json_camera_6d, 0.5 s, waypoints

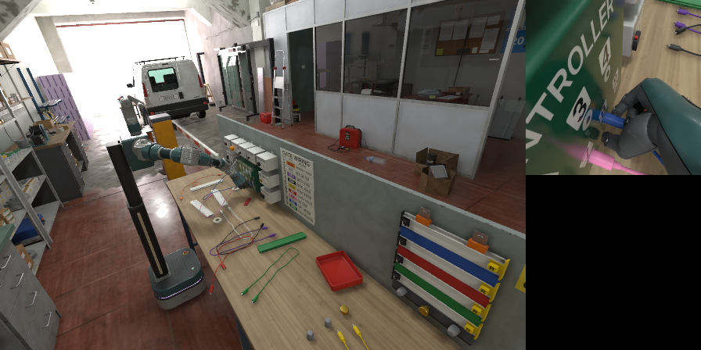R -100 72 1762, 48 50 72, 52 50 -69, 5, tips 13 31 124, 16 60 125, 6 44 69, -10 42 61, -21 40 56. Base. Camera 1763, -11 -89 -44
{"arm": {"position": [-0.100, 0.072, 1.762], "rotation": [0.708, -0.706, 0.019, 0.518, 0.501, -0.693], "gripper": 0.005, "thumb": [0.013, 0.031, 0.124], "index": [0.016, 0.060, 0.125], "middle": [0.006, 0.044, 0.069], "ring": [-0.010, 0.042, 0.061], "little": [-0.021, 0.040, 0.056]}, "base": [0.000, 0.000, 0.000]}

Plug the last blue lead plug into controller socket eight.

{"arm": {"position": [-0.125, 0.040, 1.732], "rotation": [0.710, -0.704, 0.020, 0.517, 0.502, -0.693], "gripper": 0.012, "thumb": [0.016, 0.032, 0.123], "index": [0.016, 0.068, 0.124], "middle": [0.006, 0.043, 0.074], "ring": [-0.010, 0.041, 0.065], "little": [-0.021, 0.039, 0.059]}, "base": [0.000, 0.000, -0.001]}
